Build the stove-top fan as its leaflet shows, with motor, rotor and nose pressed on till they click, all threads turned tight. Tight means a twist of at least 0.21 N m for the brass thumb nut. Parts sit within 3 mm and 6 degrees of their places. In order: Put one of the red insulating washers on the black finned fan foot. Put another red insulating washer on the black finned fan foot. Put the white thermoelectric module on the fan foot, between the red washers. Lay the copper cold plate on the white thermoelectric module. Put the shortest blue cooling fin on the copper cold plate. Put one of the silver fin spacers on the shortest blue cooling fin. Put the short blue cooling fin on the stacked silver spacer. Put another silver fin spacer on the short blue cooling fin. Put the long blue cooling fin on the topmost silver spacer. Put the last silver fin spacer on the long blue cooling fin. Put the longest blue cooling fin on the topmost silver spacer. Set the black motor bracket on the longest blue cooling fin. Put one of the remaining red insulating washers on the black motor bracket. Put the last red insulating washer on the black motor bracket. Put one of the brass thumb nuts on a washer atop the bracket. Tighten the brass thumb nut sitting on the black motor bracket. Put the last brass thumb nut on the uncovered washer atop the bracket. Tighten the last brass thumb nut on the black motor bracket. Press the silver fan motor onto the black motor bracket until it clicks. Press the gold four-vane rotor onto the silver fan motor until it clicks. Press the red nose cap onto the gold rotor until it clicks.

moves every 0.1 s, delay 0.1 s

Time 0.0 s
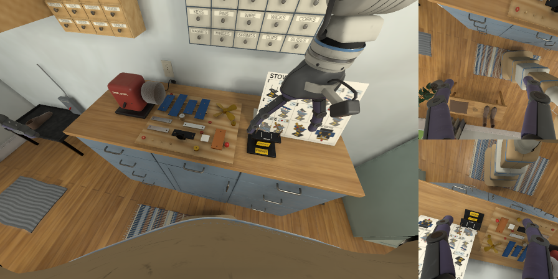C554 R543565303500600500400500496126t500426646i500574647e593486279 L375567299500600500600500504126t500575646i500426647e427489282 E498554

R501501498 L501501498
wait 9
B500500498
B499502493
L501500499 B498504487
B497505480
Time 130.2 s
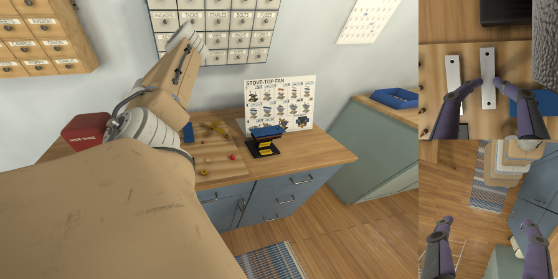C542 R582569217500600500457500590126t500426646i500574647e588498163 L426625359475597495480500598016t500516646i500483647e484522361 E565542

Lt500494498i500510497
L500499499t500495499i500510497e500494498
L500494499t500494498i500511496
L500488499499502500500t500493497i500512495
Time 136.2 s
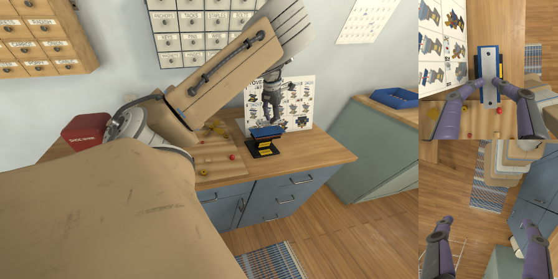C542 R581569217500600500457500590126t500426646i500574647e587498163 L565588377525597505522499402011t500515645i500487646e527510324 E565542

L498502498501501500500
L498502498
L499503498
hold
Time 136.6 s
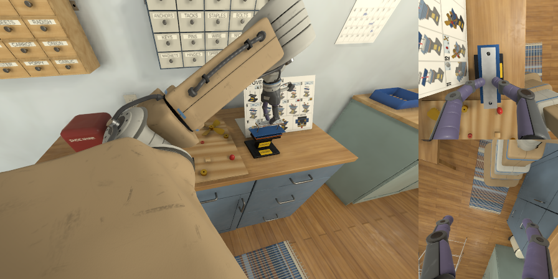C542 R581569217500600500457500590126t500426646i500574647e587498163 L565589377525597505522499402011t500515645i500487646e527510324 E565542

hold
hold
L499507498500499500500
L499514499e500504504
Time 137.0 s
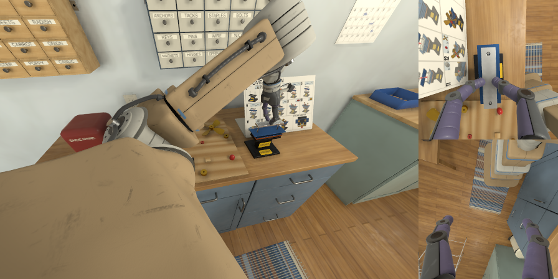C542 R581569217500600500457500590126t500426646i500574647e587498163 L565590377525597505522499402011t500515645i500487646e528511324 E565542

L499517499
L499517499
L499513498500500500500
L499508498
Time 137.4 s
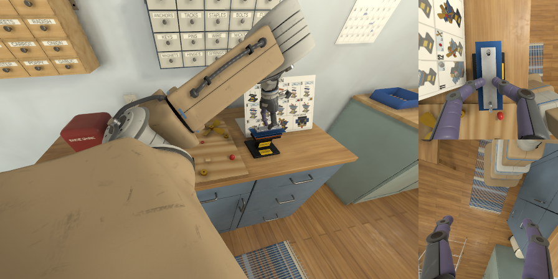C542 R581569217500600500457500590126t500426646i500574647e587498163 L565596377525597505523499403011t500515645i500487646e529513325 E565542

L499504499
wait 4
Lt500489495i500517492
L499499498t500502499i500502498
Lt500517501i500483501
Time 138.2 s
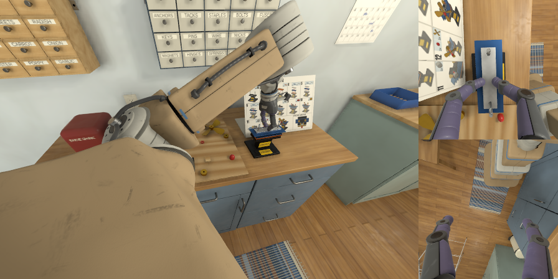C542 R581569217500600500457500590126t500426646i500574647e587498163 L565598377525597505522499403011t500515645i500487646e529514325 E565542

L499497499t500522501i500476501
L498492499i500477501
L496486499500498500500i500488500
L486480498499490500500
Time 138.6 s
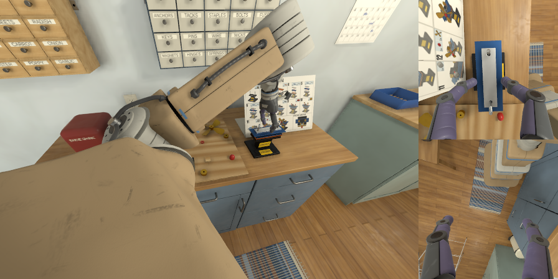C542 R581569217500600500457500590126t500426646i500574647e587498163 L565597377525597504522499403045t500532646i500471647e529513325 E565542

L473478497498483500500
L457491497496476502500
L444507498494471503500
L441517501495471504500e496495502
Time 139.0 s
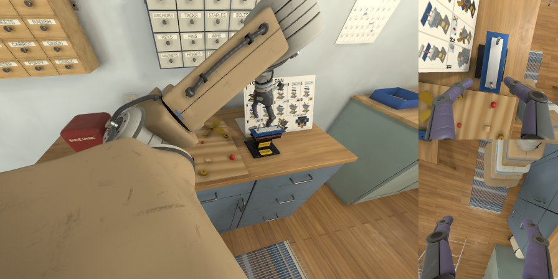C542 R581569217500600500457500590126t500426646i500574647e587498163 L554589377523597507545496411057t500537646i500464646e527506320 E565542

L440520503496471504500
L439520505497472504500
L438519508498472504500
L440517512500474504500
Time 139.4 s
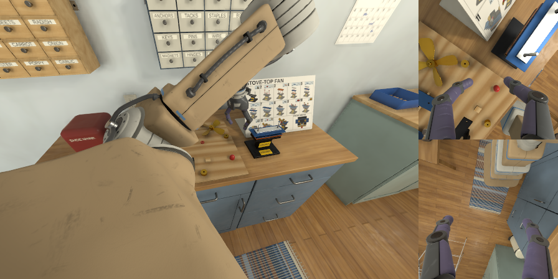C542 R582569217500600500457500590126t500426646i500574647e587498163 L528597378515598509579494439057t500537646i500464646e525506323 E565542

L440516514501475503500
L440514518503476503500e484505525
L442513520504478503500
L443511522504478502500
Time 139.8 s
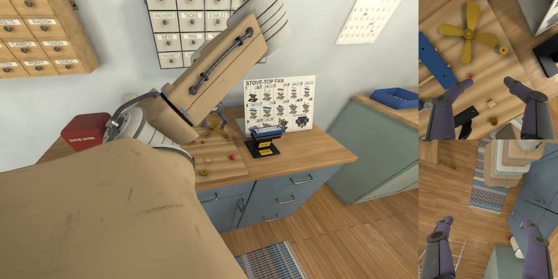C542 R582569217500600500457500590126t500426646i500574647e587498163 L505603384508599514595497468057t500537646i500464646e520508333 E565542

L443511524506479502500
L448514524506480502500
L455516523506481501500
L471516517504486500500
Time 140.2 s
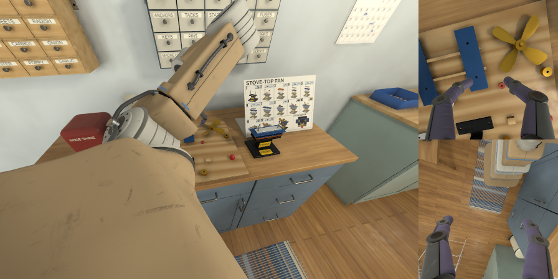C542 R582569217500600500457500590126t500426646i500574647e587498163 L478608396498598522600501504057t500537646i500464646e510513346 E565542

L486515509503491499500
L495509503502495500500
hold
hold
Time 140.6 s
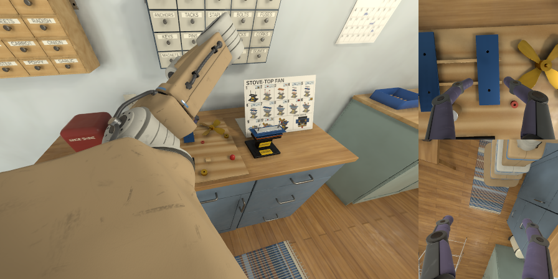C542 R582569217500600500457500590126t500426646i500574647e587498163 L469614401495597525598500520057t500537646i500464646e506518351 E565542

hold
hold
hold
hold
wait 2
